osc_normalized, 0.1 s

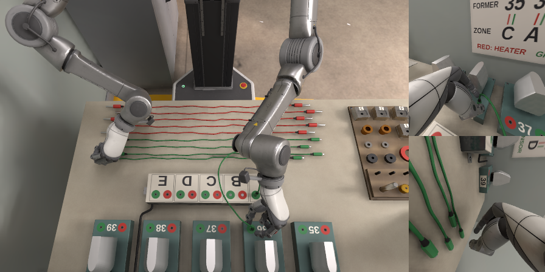R 605 -376 49, 0 -82 -57, 100 0 0, 8, tips 16 33 134, 17 68 136, 7 47 80, -11 43 71. L 831 116 84, 34 -43 -84, -77 -64 2, 8, tips 16 -33 134, 16 -68 135, 7 -47 78, -11 -44 71. Base. Camera 888 8 844, -40 -4 -92, -1 100 -4

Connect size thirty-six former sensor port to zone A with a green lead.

[0.000, 0.000, 0.000, 0.000, 0.000, 0.000, 0.85, 0.000, 0.000, 0.000, 0.000, 0.000, 0.000, 0.000, 0.000, 0.000, 0.000, 0.000, 0.000, 0.000, 0.000, 0.000, 0.000, 0.000, 0.000, 0.85, 0.000, 0.000, 0.000, 0.000, 0.000, 0.000, 0.000, 0.000, 0.000, 0.000, 0.000, 0.000, 0.000, 0.000, 0.000]
